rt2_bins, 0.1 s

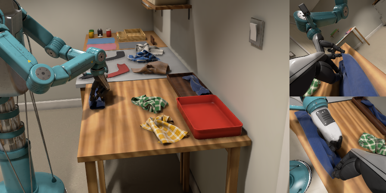R 435 -147 44, -55 0 -83, 81 24 -54, 0, tips 15 38 125, 16 52 126, 7 45 63. L 478 -80 17, 2 -41 -91, -4 91 -41, 0, tips 14 -42 124, 17 -51 125, 6 -45 63. Base. Camera 414 -1583 603, 17 92 -37, 98 -19 -3

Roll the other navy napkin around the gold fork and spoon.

0 131 128 129 128 125 127 255 128 128 128 128 128 128 128 128 128 128 128 128 128 128 128 254 128 128 128 128 128 128 128 128 128 128 128 128
